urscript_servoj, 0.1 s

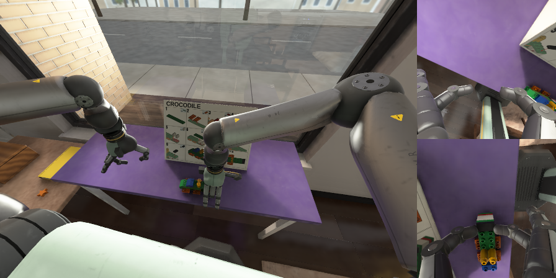R joints 103 0 -111 109 -66 6 13, 382 51 42, -1 0 -100, -100 -7 1, 25, tips 0 -24 129, 23 79 145, 0 19 130, -23 78 144. L joints 139 75 -137 130 -84 10 -101, 375 381 131, -1 0 -100, 46 -89 0, 43, tips 0 31 129, 23 -102 129, 0 -30 131, -23 -102 129. Torso joints 593. Base. Camera 131 19 609, 66 14 -73, 21 -98 0
servoj([1.7978, 0.0085, -1.9442, 1.9070, -1.1448, 0.1017, 0.2356]) # right
rq_move(204) # right
set_thumb([0.000, -0.024, 0.129]) # right
set_index([0.023, 0.079, 0.145]) # right
set_middle([0.000, 0.019, 0.130]) # right
set_ring([-0.023, 0.078, 0.144]) # right
servoj([2.4304, 1.3041, -2.3844, 2.2776, -1.4637, 0.1724, -1.7695]) # left
rq_move(168) # left
set_thumb([0.000, 0.031, 0.129]) # left
set_index([0.023, -0.102, 0.129]) # left
set_middle([0.000, -0.030, 0.131]) # left
set_ring([-0.023, -0.102, 0.129]) # left
set_torso([0.593])
set_base([0.000, 0.000, 0.0000])

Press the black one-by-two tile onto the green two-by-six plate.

servoj([1.7960, 0.0067, -1.9456, 1.9055, -1.1442, 0.1008, 0.2347]) # right
rq_move(197) # right
set_thumb([0.000, -0.025, 0.129]) # right
set_middle([0.000, 0.020, 0.130]) # right
set_ring([-0.023, 0.079, 0.144]) # right
servoj([2.4315, 1.3046, -2.3838, 2.2790, -1.4646, 0.1729, -1.7686]) # left
rq_move(167) # left
set_ring([-0.023, -0.103, 0.129]) # left
set_base([0.000, 0.000, -0.0001])
